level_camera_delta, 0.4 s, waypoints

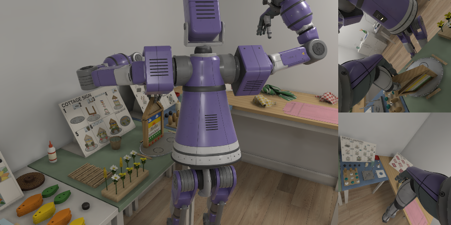R 471 210 1501, 0 100 0, -15 0 99, 96, tips 15 -12 123, 21 106 124, 4 106 125, -13 107 122. L -84 537 1464, 5 95 31, -83 -14 53, 19, tips 16 -30 126, 21 -65 127, 3 -64 128, -10 -40 66. Base. Camera 799, 0 39 92, 100 0 0

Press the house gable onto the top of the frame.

R500500500 L500505501500500500485t501477493i499512497m501509497r500500500 B500500500
